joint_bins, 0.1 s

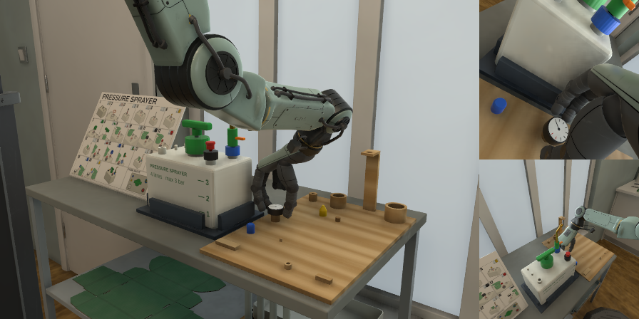R joints -49 21 61 37 -83 -94, 315 452 44, 0 0 -100, -74 67 0, 48, tips 19 23 148, 31 89 150, 8 90 150, -13 49 80. Torso joints 813. Base. Camera 301 -458 385, -7 97 -24, 100 7 -1

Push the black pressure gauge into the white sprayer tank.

128 128 128 128 128 128 95 128 131 128 128 126 128 128 126 128 128 128 128 128 128 128 128
